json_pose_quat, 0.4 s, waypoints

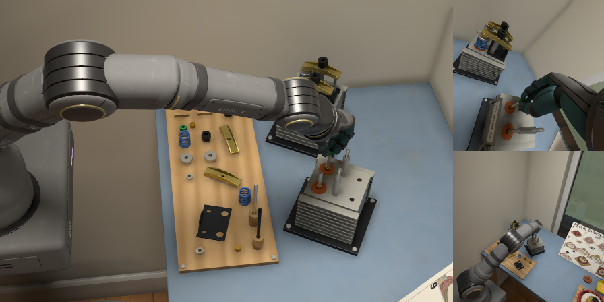R 626 30 148, 0 0 -100, 87 49 0, 7, tips 13 30 104, 20 50 105, 6 48 105. Base. Camera 355 -720 1071, 8 64 -77, 99 -12 0
{"arm": {"position": [0.626, 0.030, 0.148], "rotation": [0.001, 0.503, 0.864, 0.002], "gripper": 0.007, "thumb": [0.013, 0.030, 0.104], "index": [0.020, 0.050, 0.105], "middle": [0.006, 0.048, 0.105]}, "base": [0.000, 0.000, 0.000]}

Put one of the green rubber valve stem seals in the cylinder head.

{"arm": {"position": [0.626, 0.031, 0.129], "rotation": [0.002, 0.507, 0.862, 0.002], "gripper": 0.000, "thumb": [0.013, 0.036, 0.102], "index": [0.019, 0.048, 0.104], "middle": [0.005, 0.043, 0.103]}, "base": [0.000, 0.000, 0.001]}
